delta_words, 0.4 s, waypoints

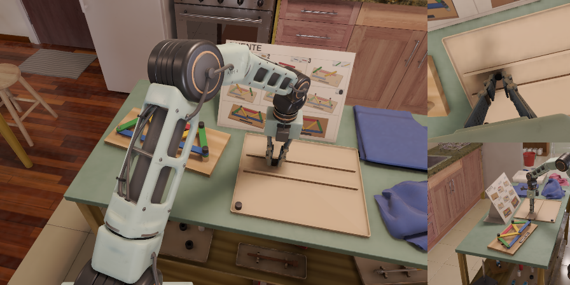R 187 715 612, 0 100 0, 98 0 -17, 18. Base. Camera 748, 0 72 69, 100 0 0

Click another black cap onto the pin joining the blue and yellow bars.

R left 20 up 70 tipaway 0 close 18 B500500500
